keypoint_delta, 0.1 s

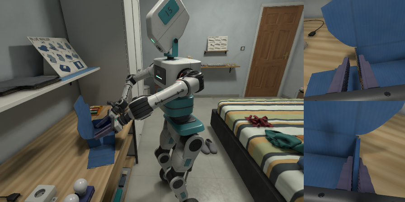R -440 587 985, -79 59 -20, -24 0 97, 10. L -354 524 754, -87 46 -20, -23 0 97, 24. Base. Camera 616, -1 37 93, 100 3 0

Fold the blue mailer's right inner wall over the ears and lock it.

R501524501492491505495491497 L491476475517528499515528508 B500500500
